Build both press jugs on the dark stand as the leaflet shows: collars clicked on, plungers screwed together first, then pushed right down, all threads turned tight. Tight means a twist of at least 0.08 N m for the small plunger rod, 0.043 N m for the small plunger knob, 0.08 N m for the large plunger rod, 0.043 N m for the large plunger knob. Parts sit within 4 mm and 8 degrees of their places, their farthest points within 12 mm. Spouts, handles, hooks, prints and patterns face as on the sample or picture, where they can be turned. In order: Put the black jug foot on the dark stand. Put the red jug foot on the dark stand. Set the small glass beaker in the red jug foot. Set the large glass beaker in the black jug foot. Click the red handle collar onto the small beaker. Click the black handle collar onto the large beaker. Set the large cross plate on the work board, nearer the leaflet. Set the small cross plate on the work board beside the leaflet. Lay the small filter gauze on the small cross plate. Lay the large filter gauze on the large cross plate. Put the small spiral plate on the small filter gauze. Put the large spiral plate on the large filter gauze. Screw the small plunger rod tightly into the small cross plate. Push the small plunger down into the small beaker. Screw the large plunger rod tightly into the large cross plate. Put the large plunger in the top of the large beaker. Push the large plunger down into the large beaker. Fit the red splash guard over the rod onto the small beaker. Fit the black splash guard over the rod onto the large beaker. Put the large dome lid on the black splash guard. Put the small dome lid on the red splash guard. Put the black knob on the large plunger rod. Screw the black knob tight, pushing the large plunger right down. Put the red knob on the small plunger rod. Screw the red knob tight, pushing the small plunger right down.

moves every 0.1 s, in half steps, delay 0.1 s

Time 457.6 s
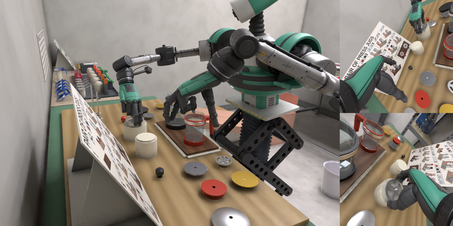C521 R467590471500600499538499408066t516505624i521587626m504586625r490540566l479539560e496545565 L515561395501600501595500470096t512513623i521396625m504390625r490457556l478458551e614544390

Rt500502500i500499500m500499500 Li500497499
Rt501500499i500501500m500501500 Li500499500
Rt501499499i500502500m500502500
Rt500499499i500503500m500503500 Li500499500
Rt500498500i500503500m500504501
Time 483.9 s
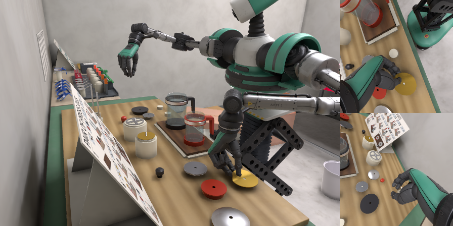C521 R456559532500600499454499411012t515533624i523561626m507560625r490540566l479539560e517532617 L550607403536582455551443436001t515463624i524446625m506448624r490460563l479461558e624546391

L500498500r500500497
L500484500t500492498r500500497l500500498
L500464500502502499500r500500497l500500498
L501442502500504500500t500496499i500501500m499501500r500499498
L501426502499510498500l500499499
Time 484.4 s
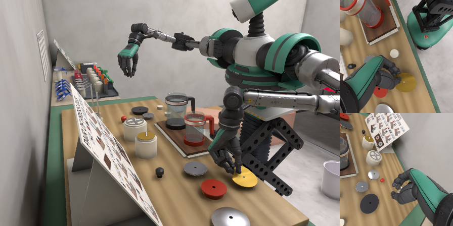C521 R456559532500600499454499411012t515533624i523561626m507560625r490540566l479539560e517532617 L550603404536582455550443435000t515461624i523448625m507450624r490460559l479461554e624546391

L503410503496526498500i500502500r499498500e492482496
L504400505495542497500t500496499i499503499m500502499r499498500l500499500
L505394503493552495500t500495499m500503499r499499499l500499499
L504394505492556494500t500494498r500499498
L493400514492560494500e454496494
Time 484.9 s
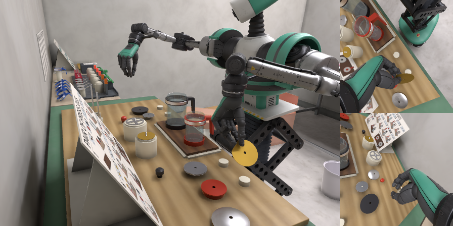C521 R456559532500600499454499411012t515533624i523561626m507560625r490540566l479539560e517532617 L550579404522580444529440426000t515461624i523449625m506450625r490458558l479459553e622542390

L479412525491564495500t500493498i500503499m500503499l500499499e441484495
L458436543492564496500r500499499e425478498
L439462558490562498500e418474501
L429484567492560499500t500495498e413472508
L424496571491556502500t500494498e419464513
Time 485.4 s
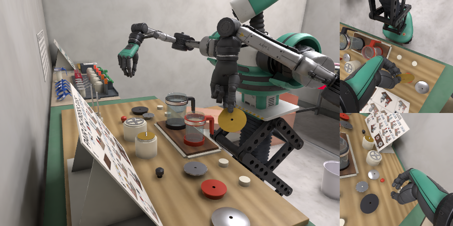C521 R456559532500600499454499411012t515533624i523561626m507560625r490540566l479539560e517532617 L541559412489575434484433427000t515460624i524449625m506450625r490457556l478458551e605538389

L423502573491554502500e423460517
L423500573493556504500t500493498e430454522
L424500571495556504500e438450526
L423500570494556505500e438466529
L421500568495556507500e436484533
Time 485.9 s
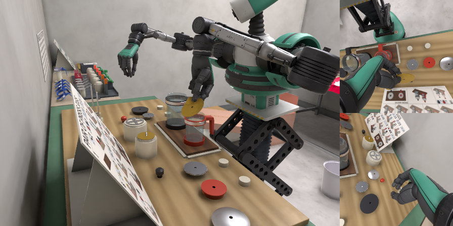C521 R456559532500600499454499411012t515533624i523561626m507560625r490540566l479539560e517532617 L519559431455569444452428450000t515460624i524449625m506450625r490457556l478458551e585526395

L421502568495556507500
L423506567496556508500
L425516566498558507500
L426532562498558507500
L428548557499558508500i499503499m500504498
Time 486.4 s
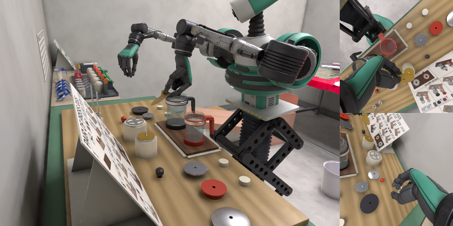C521 R456559532500600499454499411012t515533624i523561626m507560625r490540566l479539560e517532617 L497560451429564471438423483000t515460624i524449625m506450625r490457556l478458551e569525404

L433562551501558510500
L439570546501556510500
L447566539502550509500e485532513
L453558534501544507500
L465544524501532504500
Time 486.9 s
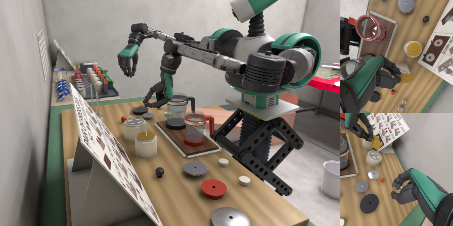C521 R456559532500600499454499411012t515533624i523561626m507560625r490540566l479539560e517532617 L479576466420559510443419515000t515460624i524449625m506450625r490457556l478458551e561533409

L479530515501520504500
L490514506503510503500
Lt500496499i499502500m499503499
Lr500500501l501501501
L503500500500500500500r500501501
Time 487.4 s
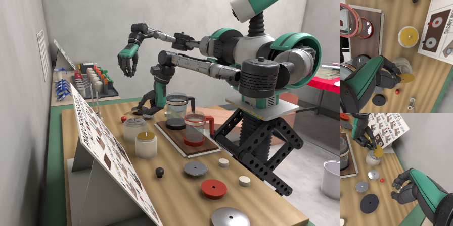C521 R456559532500600499454499411012t515533624i523561626m507560625r490540566l479539560e517532617 L474583470421556525449417523000t515461624i524449625m506450625r490457556l478458551e560537411

Lm500502499r500501502
L503508500
L503518500
L504522502
L506520501
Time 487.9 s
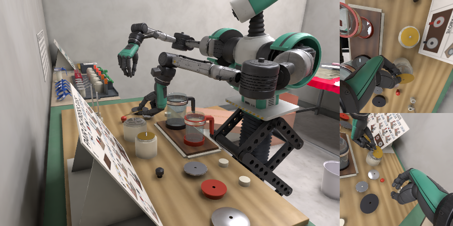C521 R456559532500600499454499411012t515533624i523561626m507560625r490540566l479539560e517532617 L474585470421556525449417524000t515461624i523449626m506451625r490458558l479459552e560538411

L506514501
hold
hold
hold
hold
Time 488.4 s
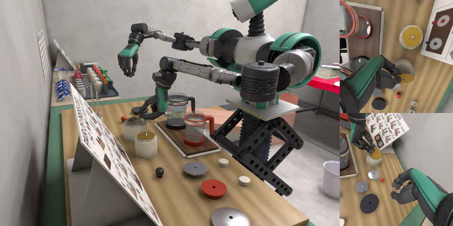C521 R456559532500600499454499411012t515533624i523561626m507560625r490540566l479539560e517532617 L475588471421556525449417523000t515461624i523449626m506451625r490458558l479459552e560539410

L499502498
L497508497
L500512497
L502512499
L503512500
L503512500
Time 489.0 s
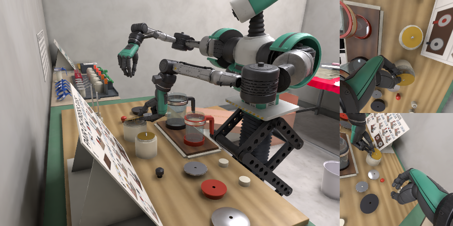C521 R456559532500600499454499411012t515533624i523561626m507560625r490540566l479539560e517532617 L475590470421556525449417523000t515461624i523449626m506451625r490458558l479459552e561540410

L503508500
Lt499495498i500502499l500500501
hold
hold
L498496501t500498499i500501499m500501499
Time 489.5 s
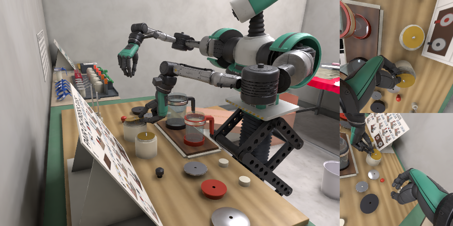C521 R456559532500600499454499411012t515533624i523561626m507560625r490540566l479539560e517532617 L475591470421556525449417523000t515461624i524449625m506451625r490458558l478459553e561541410

L497492500t500500501i499500500m500500501l500500499
L496490501t500501500i500499500m500499500
L497492503t500501500i500498500m500498500
L498494501t500502499i500497500m500497499
Lt500503500i500497500m500497500
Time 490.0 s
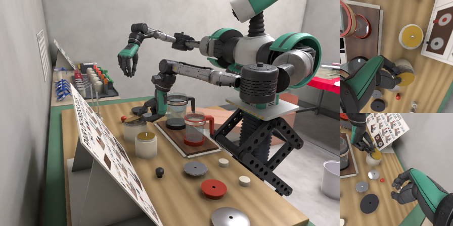C521 R456559532500600499454499411012t515533624i523561626m507560625r490540566l479539560e517532617 L475590471421556525449417524000t515463624i524447625m506449625r490458558l478459552e560540411

L507498499t500506500i500493500m500491500r500500502l500500502
L514500498t500504500l500500503
L520500496t500501500l500501503
L522500495r500500502
L520500496l501502503
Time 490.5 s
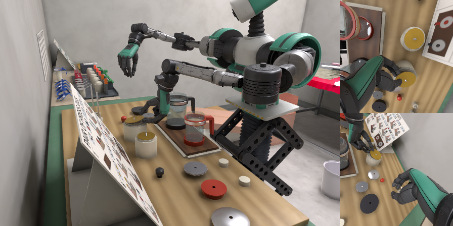C521 R456559532500600499454499411012t515533624i523561626m507560625r490540566l479539560e517532617 L478590470421556525449417523013t515467624i524440625m506440625r490458560l478460555e562540409

L516500497r500500502l501501503
L510500499r500500502
Lr500500502l500500502
Lr500500502
hold
Rt500497500i500503500m500504500 L500496500r500501501
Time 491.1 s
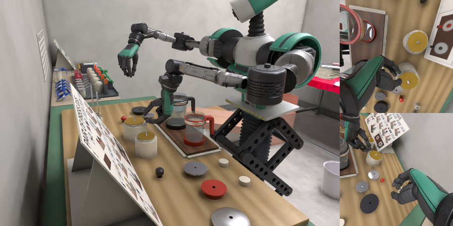C521 R456559532500600499454499411012t515533624i523561626m507560625r490540566l479539560e517532617 L480590469421556525449417523012t515467624i524440625m506439625r490458564l478461559e564540407

R507512496500498500500t500491500i500509500m500509500 L502482499
R515526493t500486500i500514500m500514500 L502466499500498500500r500501501
R524544485500496500500t500483500i500517500m500517500 L505454491500488497500
R535560479500494500500t500482500i500517500m500517500 L510452484501476492500e496470501
R542574475500494500500t500485500i500514500m500515500 L517464470503458485500e496472501
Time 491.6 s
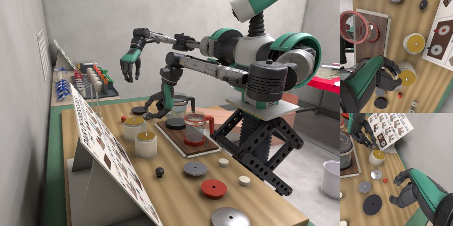C521 R460566530500600499456499410045t515517624i523577626m507577625r490540566l479539560e518533618 L481582468421557520446418520012t515467624i524440625m506439625r490459565l478461559e564538407

R543580474500496500500e507510505 L519476461503444482500
R542582473500494500500e504504505 L521482456505438481500
R544580471500494500500e500510500 L521482456505436481500
R543576474500496500500e497518497 L522486455503436479500
R538566476500496500500 L520482455505438481500
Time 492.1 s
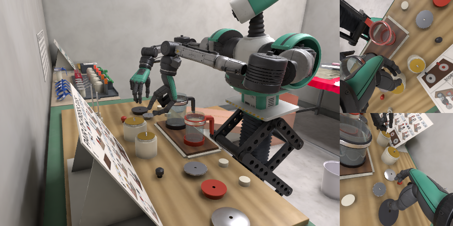C521 R471588523500600500460500408069t515505624i524588626m507589625r490540566l479539560e519536619 L487577456431570482432429484012t515467624i524440625m506439625r490459566l478461559e562533408

R528552484 L520486455505438481500
R519534489498498501500 L517484452507436481500
R510516494 L517484452510436484500
R503504497500500500500 L519486451513436487500
L519486451514438488500
